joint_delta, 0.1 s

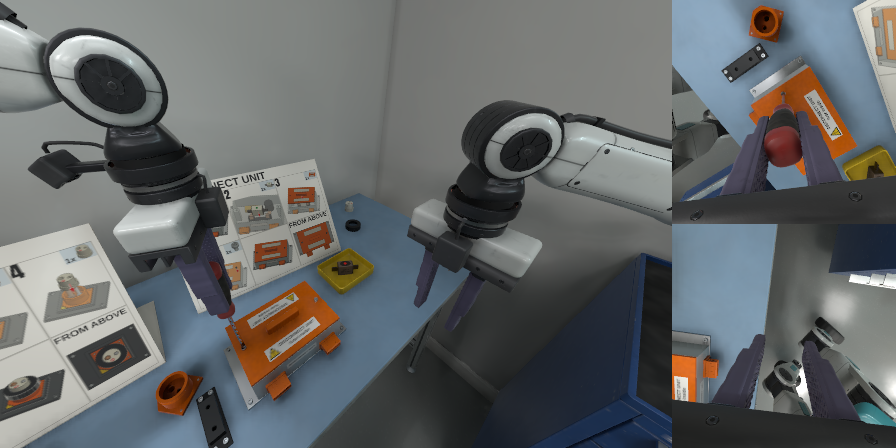R joints 99 52 -77 124 106 -103 132, 349 -201 1028, 0 0 -100, -85 -53 0, 42. L joints 140 31 -120 109 130 -77 159, 388 124 1073, 1 -2 -100, 99 12 1, 29. Torso joints 353. Base. Camera 157 -12 1340, 82 -12 -57, -14 -99 0

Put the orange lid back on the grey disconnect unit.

L500499501498502497500471 B500500500
